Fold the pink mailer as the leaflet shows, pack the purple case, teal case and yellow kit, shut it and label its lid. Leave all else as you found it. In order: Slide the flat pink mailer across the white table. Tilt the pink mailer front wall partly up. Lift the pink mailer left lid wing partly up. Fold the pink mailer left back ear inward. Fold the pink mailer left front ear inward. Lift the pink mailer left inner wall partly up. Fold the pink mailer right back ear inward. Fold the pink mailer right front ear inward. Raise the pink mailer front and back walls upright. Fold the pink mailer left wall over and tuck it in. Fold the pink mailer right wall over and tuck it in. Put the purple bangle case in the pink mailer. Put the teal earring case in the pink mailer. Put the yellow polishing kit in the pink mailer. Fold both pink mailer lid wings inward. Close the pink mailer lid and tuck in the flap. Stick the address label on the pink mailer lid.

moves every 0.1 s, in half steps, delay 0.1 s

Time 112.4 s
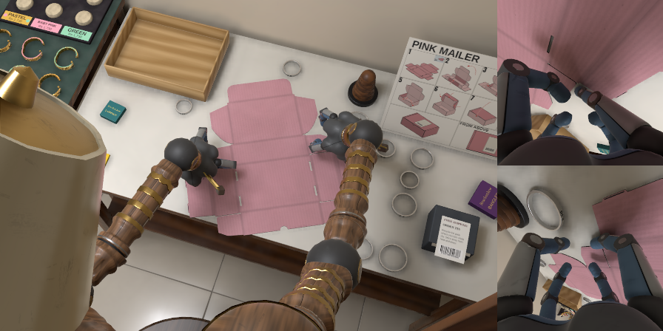C566 R558866439484587546412508453060t500460679i540500679m500540679r460500678e538766313 L466871419511594532493533406012t500498678i534500632m500465632r466500632e405785308

R474500467 L479500493499508498500t500504502
R473500465497500500500 L472500497500510500500
R472500461496500498500 L466500496500510500500t500504502
R467500458 L465500494500512500500t500504502
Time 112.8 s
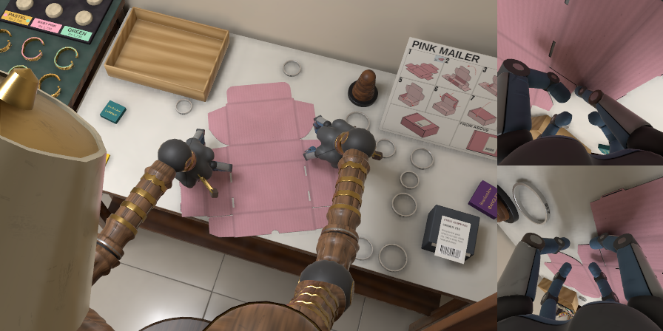C566 R553866432485588544412508453060t500460679i539499678m500540679r460500678e534773304 L462871418514594531487533407014t500499678i534500632m500465632r466500632e400786307

R464500454497500500500i502502501 L462500494500512500500t500504502
R464500452496500501500 L462500494500512500500
R462500451494500499500 L461502495500514500500t500504502
R460500450 L461502495500514500500
